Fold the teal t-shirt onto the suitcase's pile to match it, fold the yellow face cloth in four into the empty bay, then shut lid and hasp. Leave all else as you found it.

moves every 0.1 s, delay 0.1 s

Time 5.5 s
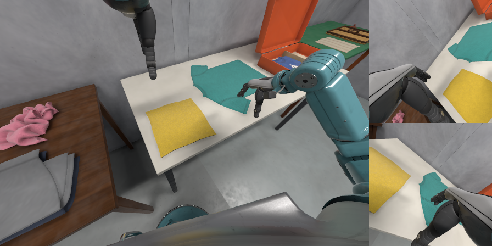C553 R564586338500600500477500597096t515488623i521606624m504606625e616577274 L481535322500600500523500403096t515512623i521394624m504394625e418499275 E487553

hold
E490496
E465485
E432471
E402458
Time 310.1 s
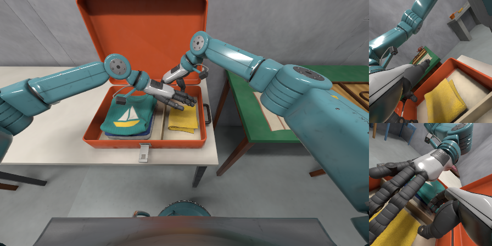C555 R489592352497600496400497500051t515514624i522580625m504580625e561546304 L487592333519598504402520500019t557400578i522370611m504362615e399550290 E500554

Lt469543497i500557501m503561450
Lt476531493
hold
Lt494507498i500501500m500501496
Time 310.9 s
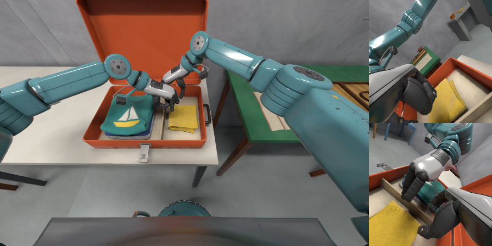C555 R489593352497600496400497500051t515514624i522580625m504580625e562546304 L489593333519598504402519500000t523455582i517452625m506457575e399550291 E500554

R509504496t500501500 L512503494502500500500t498500499e503497503
R510505496501500499500i500499500m500499500 L513505493502500500500
R511506496i499500500m501500500 L514505493503500500500
R511507496t500505500i499497500m500499500 L515506492503500500500
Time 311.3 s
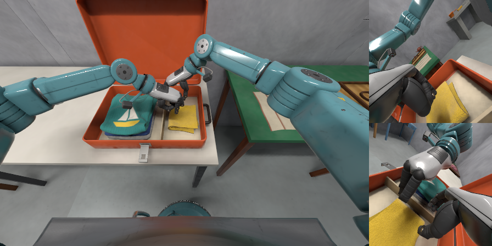C555 R493594351497600497400497500051t515514624i522580625m504580625e566547303 L493594330519598507402519501000t521455581i517452625m506457575e400549291 E500554

R511507496t500501500i499500500 L515508492503500500500
R510508496501500500500t500504500i500497500m500498500 L515509492503500500500
R510509496t500499500i501499500m500498500 L514509493503501500500
R509510496 L513510493503501501500
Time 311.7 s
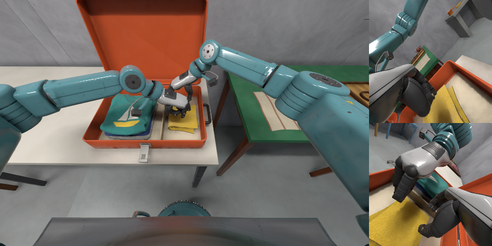C555 R497597349497600498400497500047t515517624i521578625m504579625e572549302 L499597327518598512402518501000t521455581i517452625m506457575e403550293 E500554

R508510497t500499500 L512511493503500501500
R507510497501500499500m500499500e508501498 L511512494503500500500
R505510498m501500500 L509513495504500500500
R503510499501500500500t500505500i499497500m500499500 L508513495504500500500
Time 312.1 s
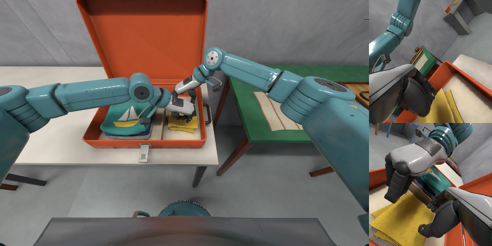C555 R501601348498600499400498500046t515516624i522577625m504577625e576551301 L504602325518597516402517503000t521455581i517452625m506457575e406552294 E500554

R503511499t500501500i499500500m499500500 L506513496503500500500
R502511499i500499500m500499500 L505513498e504503501
R500511500 L504513498501500500500
R499511500 L503513499
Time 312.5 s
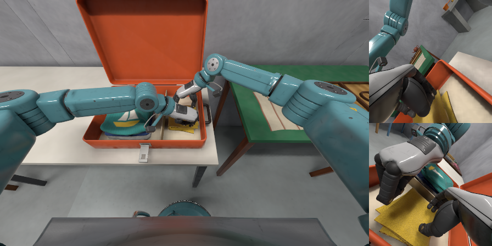C555 R502606347498600500400498501043t515518625i521576625m504577625e577553301 L507607323517596520402517504000t521455581i517452625m506457575e408554295 E500554

R500511500 L502514498
R500510500 L502513499
R500509500 L501512499
R500507500 L500511500
